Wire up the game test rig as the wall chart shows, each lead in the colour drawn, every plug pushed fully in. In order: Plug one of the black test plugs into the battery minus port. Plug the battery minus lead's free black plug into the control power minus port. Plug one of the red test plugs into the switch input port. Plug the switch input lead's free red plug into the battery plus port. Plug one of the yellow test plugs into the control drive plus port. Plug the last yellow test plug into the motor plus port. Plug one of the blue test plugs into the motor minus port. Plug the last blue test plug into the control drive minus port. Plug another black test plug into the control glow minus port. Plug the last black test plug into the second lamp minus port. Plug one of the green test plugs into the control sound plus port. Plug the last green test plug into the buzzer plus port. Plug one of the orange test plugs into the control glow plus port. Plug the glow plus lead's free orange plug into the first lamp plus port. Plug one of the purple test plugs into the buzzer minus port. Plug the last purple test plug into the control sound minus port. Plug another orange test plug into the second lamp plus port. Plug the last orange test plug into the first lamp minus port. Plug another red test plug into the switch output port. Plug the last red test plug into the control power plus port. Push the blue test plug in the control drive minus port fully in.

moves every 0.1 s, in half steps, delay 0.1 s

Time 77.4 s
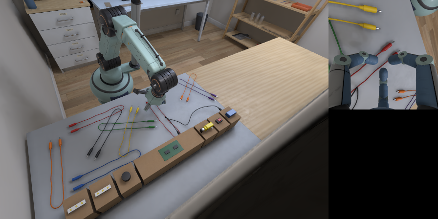C550 R492644380477590537550478584024t500480633i517510633m483510632e452565422

hold
hold
hold
R490522515491500496500
R483544528485500490500
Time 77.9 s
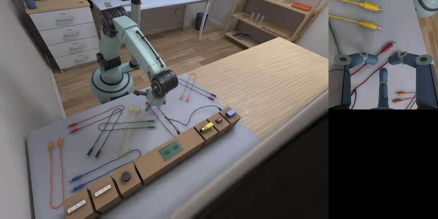C550 R492646381477590536549478585024t500480633i517510633m483510632e452565421

R485542527489500492500
R492534514
R497526506
R496518505
R497510504
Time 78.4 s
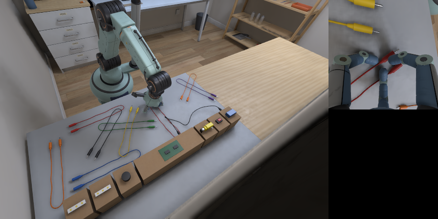C550 R489656386481593531548482586024t500480633i517510633m483510632e449561426

R498506501
hold
hold
Ri501501502
Rt500504500i497499501m504497500
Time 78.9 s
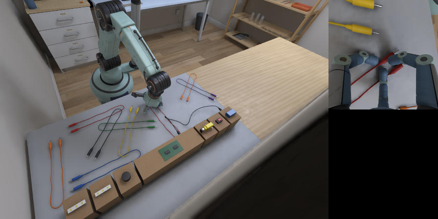C550 R489656386481593530548482586023t500481632i517509631m483510632e449561426

hold
R500506500t500504500
Rt500504500i497499501m504497500
Rt500504500m504498500
Rt500504500i501501501m504498500
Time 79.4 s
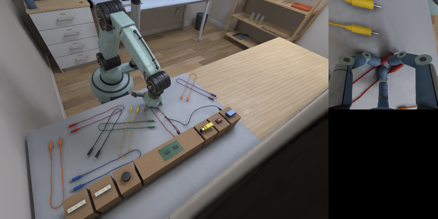C550 R489656386481593531548482586015t500486632i516508631m487507633e449561426

Rt500501500m504498500
Rt500498500m504497500
Rt500498500i501501502m504497500
Rm504497500
Rm505497500
